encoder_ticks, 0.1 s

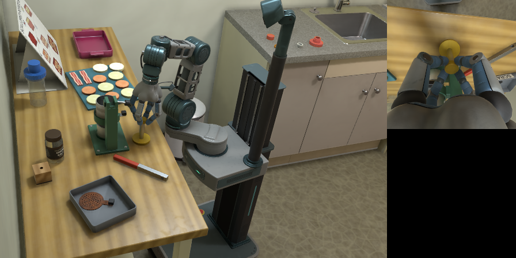R joints 44 -60 -21 103 -34 88 9, 406 -2 1170, 16 7 -98, 74 65 17, 27, tips 0 -22 157, 22 0 158, 0 23 157, -23 0 157. Torso joints 582. Base. Camera 1007 1230 2173, -45 -66 -60, -86 49 11
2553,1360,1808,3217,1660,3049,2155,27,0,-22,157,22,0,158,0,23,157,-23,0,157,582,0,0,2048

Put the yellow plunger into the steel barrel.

2598,1297,1834,3186,1674,3055,2159,12,0,2,143,-14,0,134,0,-10,135,12,0,135,583,0,0,2048
